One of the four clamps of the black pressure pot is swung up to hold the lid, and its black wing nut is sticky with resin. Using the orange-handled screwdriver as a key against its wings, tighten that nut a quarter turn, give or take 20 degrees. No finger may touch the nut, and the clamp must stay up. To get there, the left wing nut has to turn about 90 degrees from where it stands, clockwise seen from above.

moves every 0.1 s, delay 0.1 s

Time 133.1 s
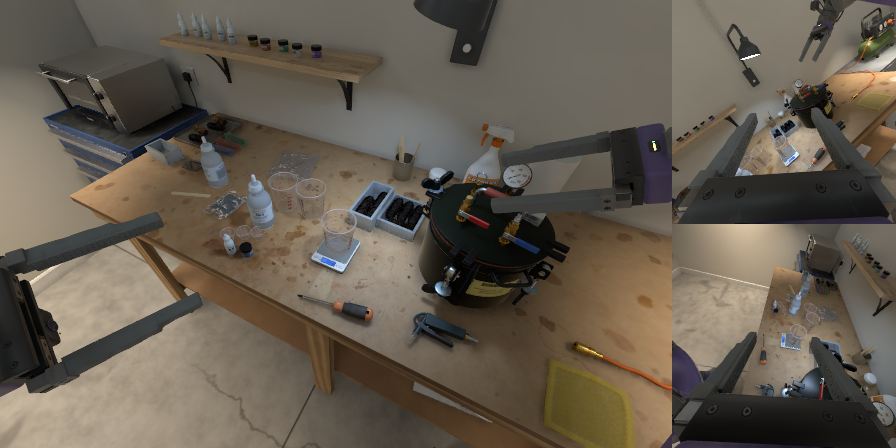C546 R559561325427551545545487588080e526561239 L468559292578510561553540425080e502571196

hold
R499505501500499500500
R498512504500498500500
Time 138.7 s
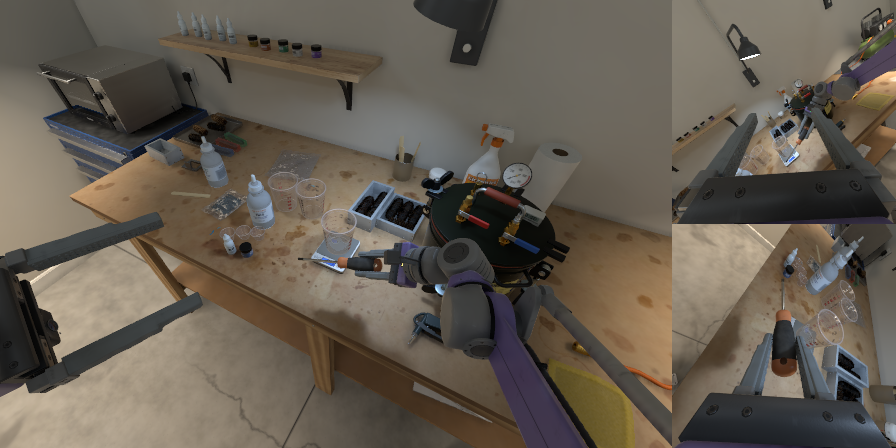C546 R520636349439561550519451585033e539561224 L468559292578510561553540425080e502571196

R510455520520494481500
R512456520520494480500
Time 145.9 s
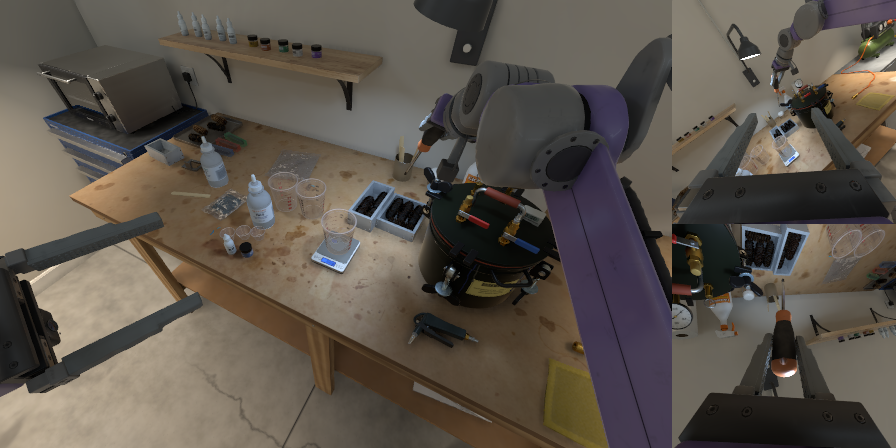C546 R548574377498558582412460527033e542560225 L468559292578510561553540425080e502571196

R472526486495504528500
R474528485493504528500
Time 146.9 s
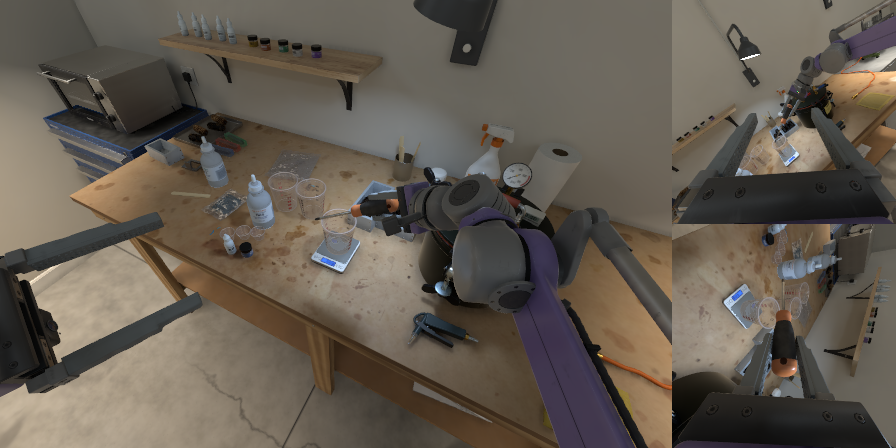C546 R524610359454560565489423563033e539563216 L468559292578510561553540425080e502571196

R489542480481505521500
R490543481480506519500
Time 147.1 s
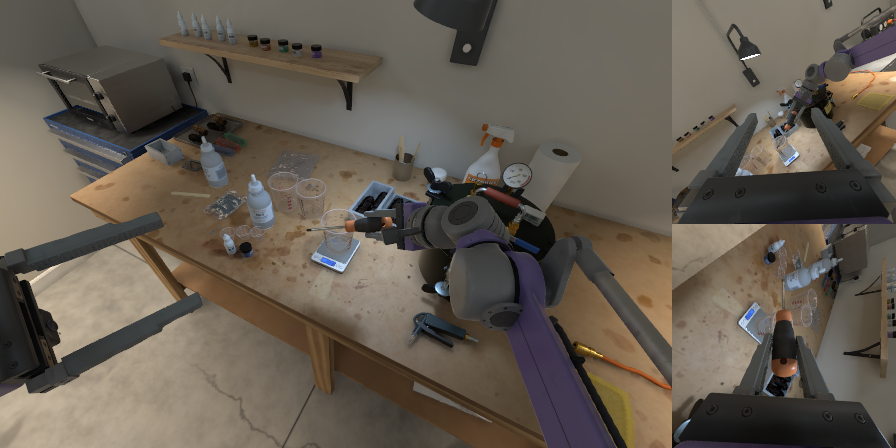C546 R522617356448560561500429570033e539563217 L468559292578510561553540426080e502571196

R492543482478506517500
R493542482477507516500
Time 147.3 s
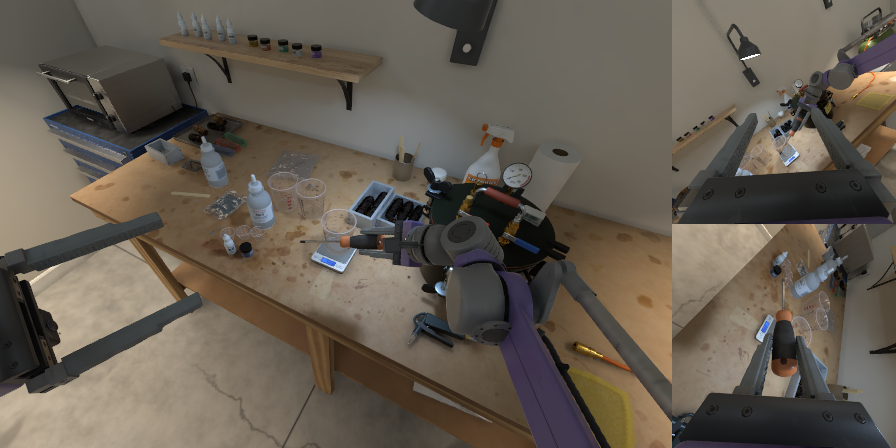C546 R519628351440560553516444581033e538561222 L468559292578510561553540426080e502571196

R494543482477508515500
R495545483477509514500
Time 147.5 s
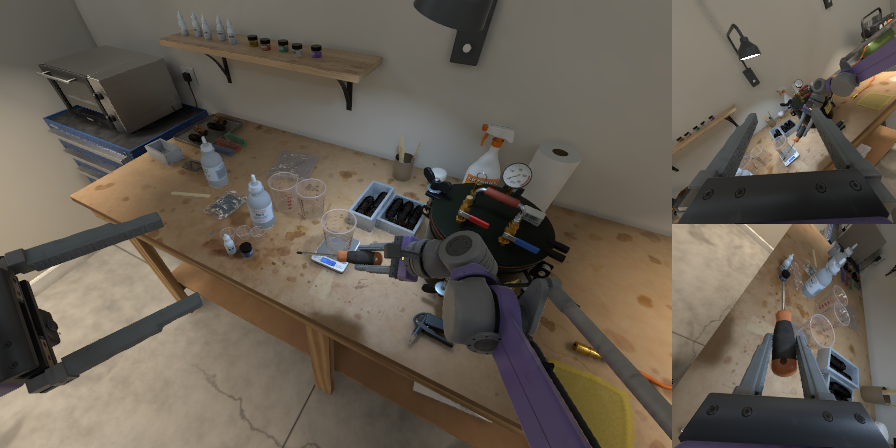C546 R518638347435561546526461588033e539560227 L468559292578510561553540426080e502571196

R496550484478509512500
R497553485480509510500
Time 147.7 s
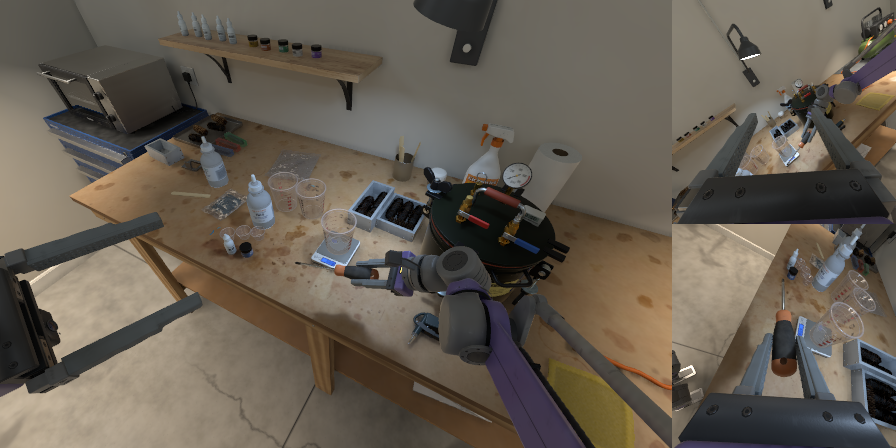C546 R517648343432561540536480591033e541559236 L468559292578510561553540426080e502571196

R499548488486507507500
R500539491492505503500
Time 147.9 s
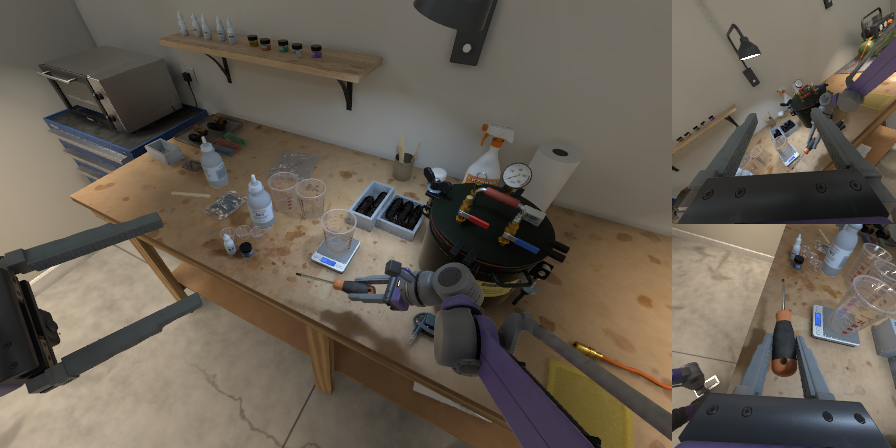C546 R516657341430561537541492591033e542558242 L468559292578510562553540426080e502571196

R500528494
R499520497499501500500
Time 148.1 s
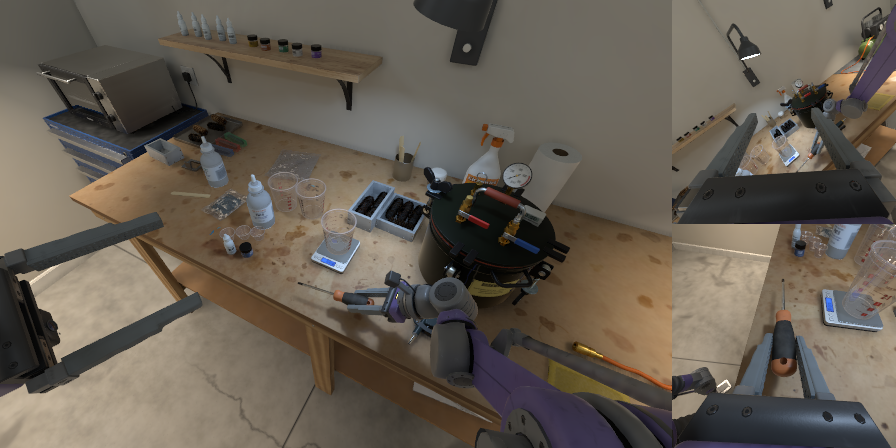C546 R516666339429561536545499589033e544559251 L467559292578510562553540426080e502571195

R500514499
R500510500
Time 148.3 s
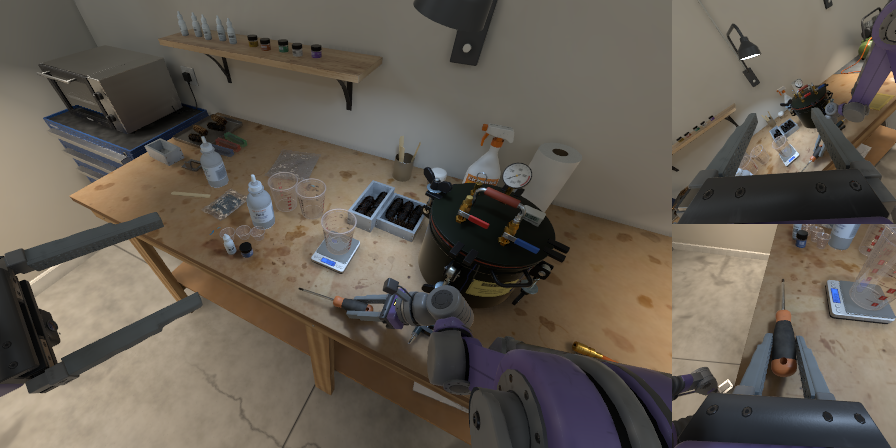C546 R516671338430561536546500589033e545560259 L468559292578510561553540426080e502571196

R500505500
hold
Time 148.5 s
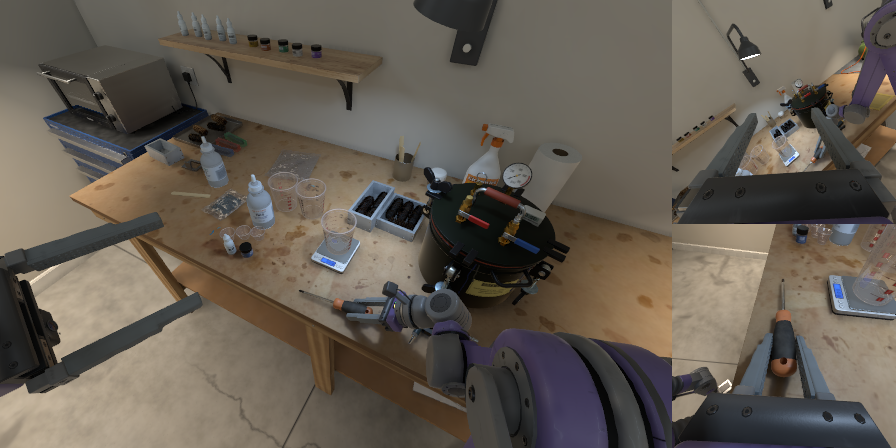C546 R516673338430561536546500589033e545560261 L468559292578510561553540425080e502571195

hold
R500500500500500500519
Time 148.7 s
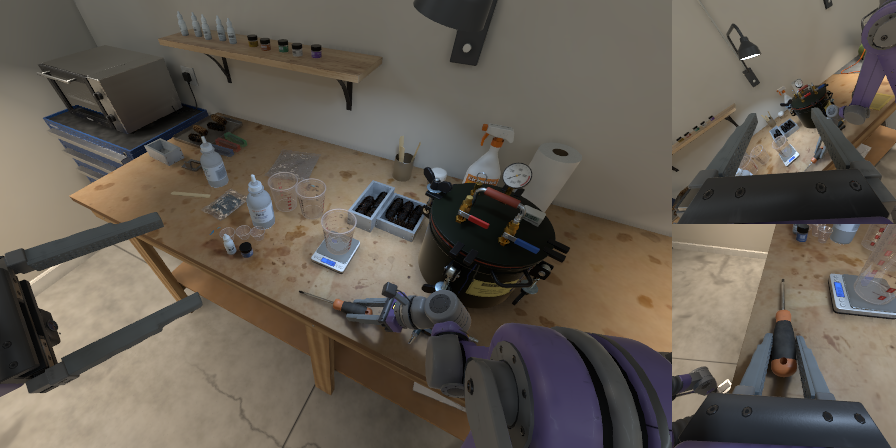C546 R516673338430561536546500589033e545560261 L468559292578510561553540425080e502571196

hold
hold
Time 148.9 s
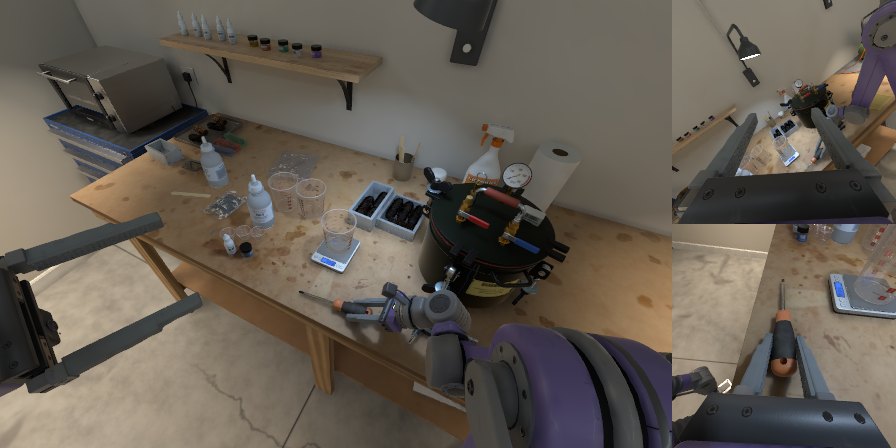C546 R516673338430561536546500589041e545560261 L468559292578510561553540425080e502571196

hold
R501499499
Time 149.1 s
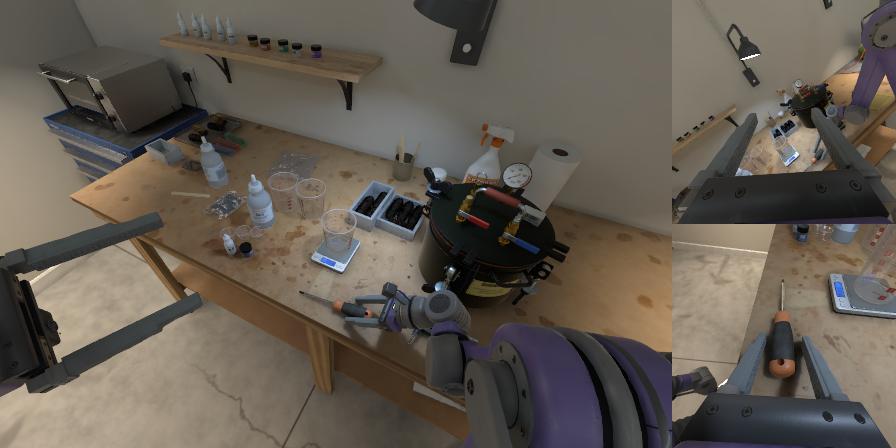C546 R516673338430561536546500589052e545560261 L468559292578510561553540425080e502571196

R503493498
R506485497500500500508
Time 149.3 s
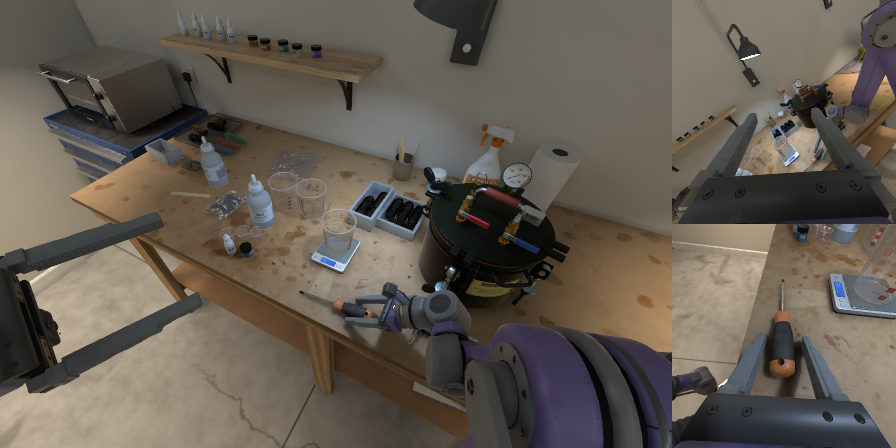C546 R516672338430561536546500589052e545560259 L468559292578510561553540425080e502571196

R511475495
R514466493500500500518
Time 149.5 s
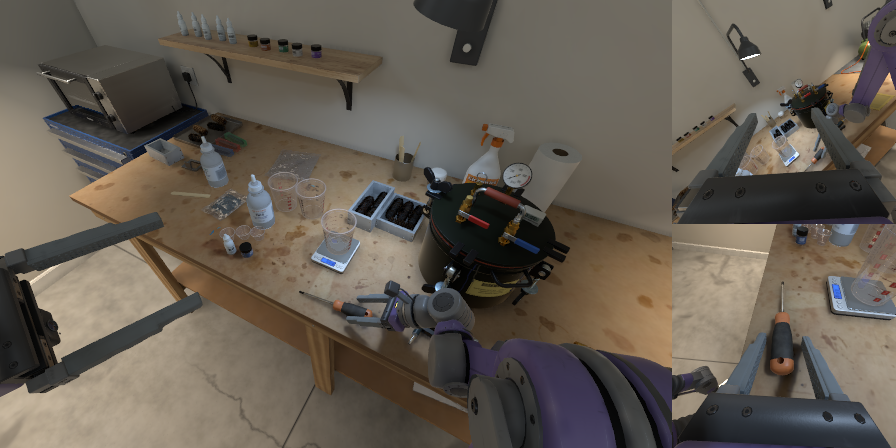C546 R518668337430561536546500589054e544559251 L468559292578510561553540425080e502571195

R516458492
R516455492500500500507
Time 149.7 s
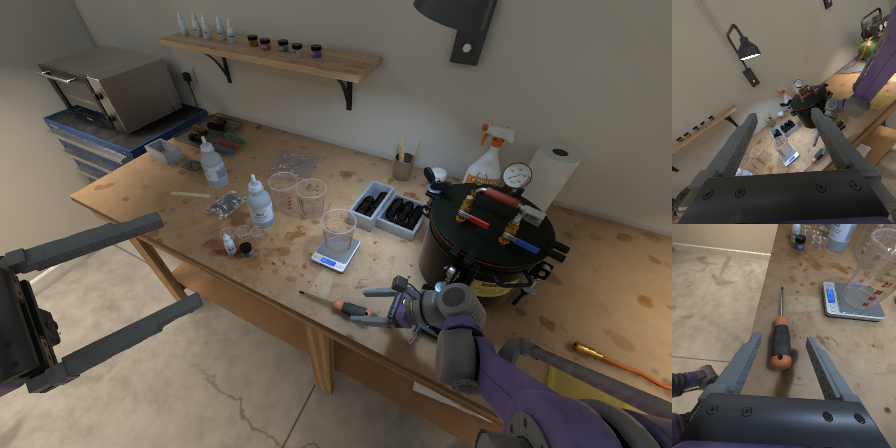C546 R520663336430562536546500589070e542558245 L468559292578510561553540425080e502571196

R514457493
R512462494500500501503
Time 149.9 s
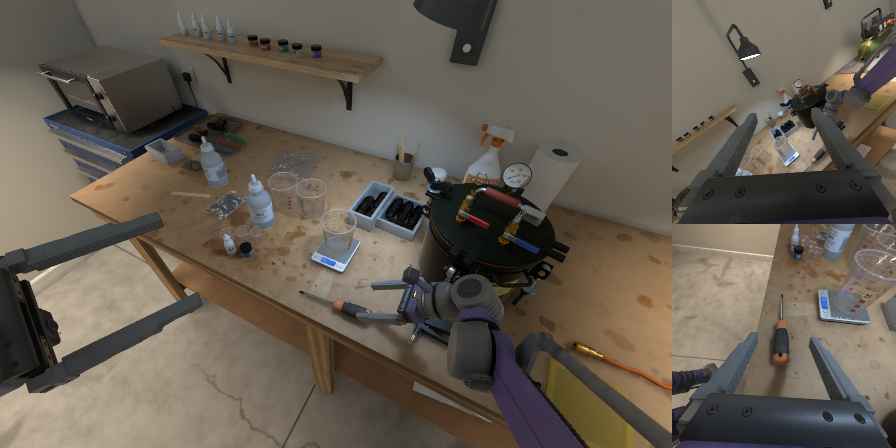C546 R524653334430562536546500589077e538559234 L468559292578510561553540425080e502571196

R509472496
R506482498
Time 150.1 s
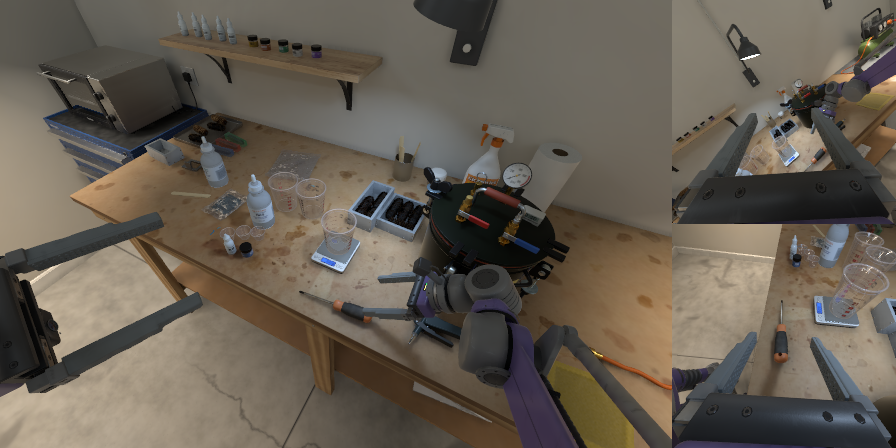C546 R527645333430562536546500589080e534560227 L468559292578510561553540425080e502571196

R503491499
hold
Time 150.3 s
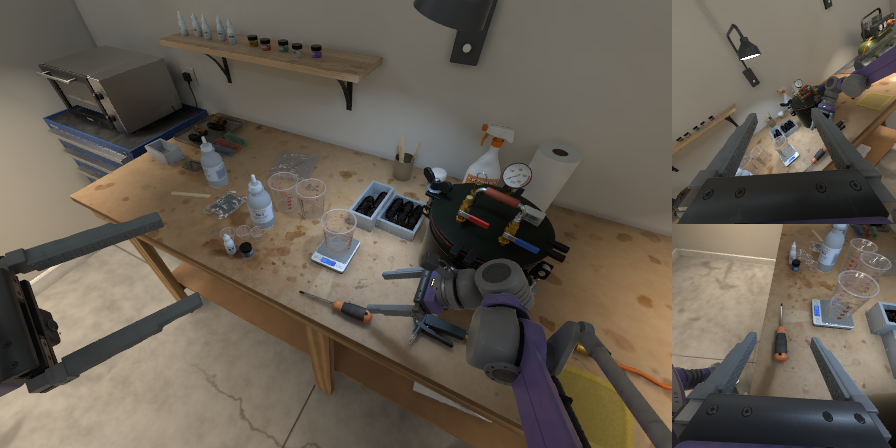C546 R528640332430561536546500589080e532561224 L468559292578510561553540425080e502571196

hold
R500500500
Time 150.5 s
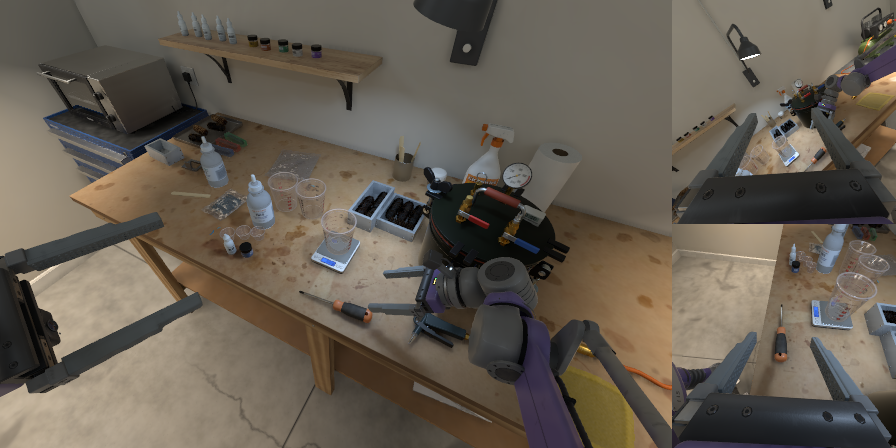C546 R528640332430561536546500589080e532561224 L468559292578510561553540425080e502571196

hold
hold
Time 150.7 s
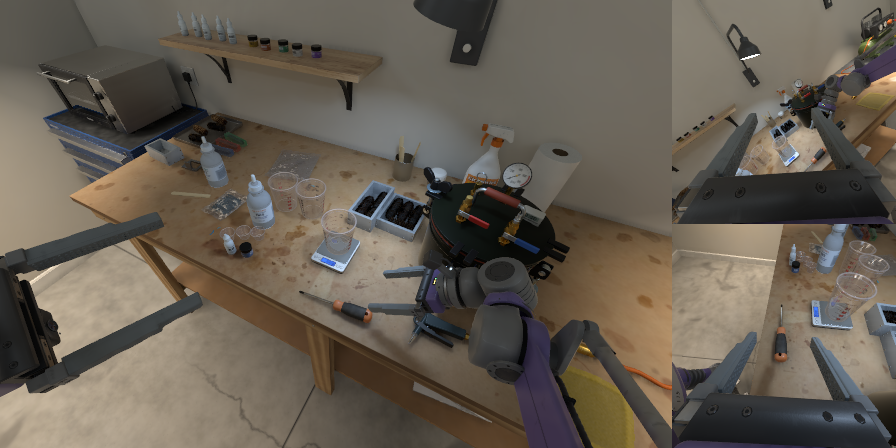C546 R528640332430561536546500589080e532561224 L468559292578510561553540425080e502571196

hold
hold
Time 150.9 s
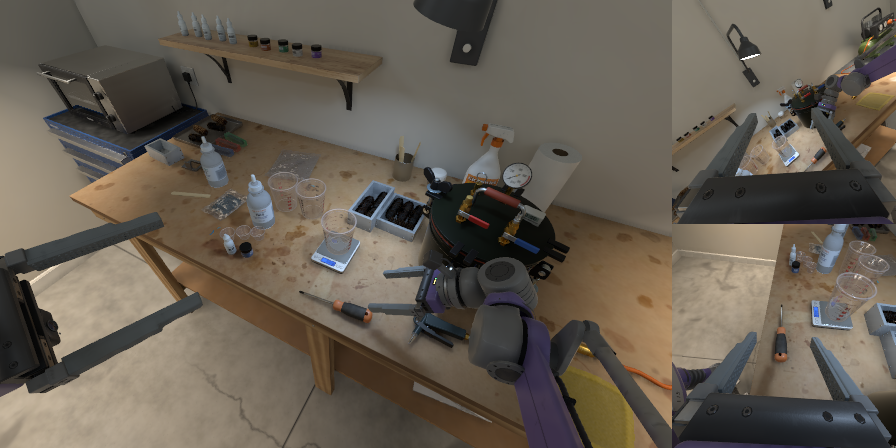C546 R528640332430561536546500589080e532561224 L468559292578510561553540425080e502571196

hold
hold
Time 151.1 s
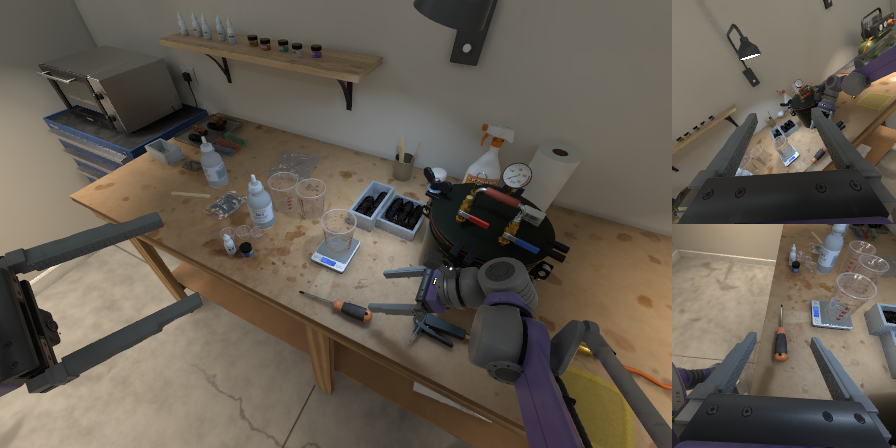C546 R528640332430561536546500589080e532561224 L468559292578510561553540425080e502571196

done
